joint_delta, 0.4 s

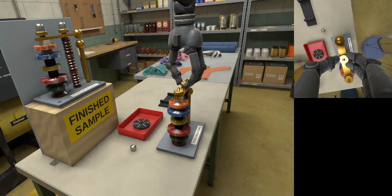R joints -2 125 -6 128 -62 22 -9, 495 -564 1099, -1 0 -100, -78 62 0, 16, tips 0 -21 176, 15 18 177, -15 18 178. Torso joints 703. Base. Camera 560 31 1306, 11 -91 -41, -99 -8 -8

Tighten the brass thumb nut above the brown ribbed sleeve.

R503479515502472492945485t500513495i500491497m500489496 T501 B500500500
